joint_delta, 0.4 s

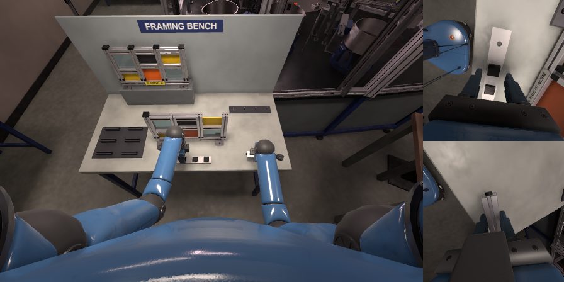R joints 1 -2 96 -7 -75 -81, 495 -247 74, 32 -12 -94, 93 -14 34, 29. L joints -8 12 78 0 -90 -81, 499 151 52, -1 -1 -100, 100 0 -1, 50. Torso joints 845. Base. Camera 97 -1 909, 50 0 -86, -1 -100 0

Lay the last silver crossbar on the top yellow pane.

R459480492415624632489 B500500500
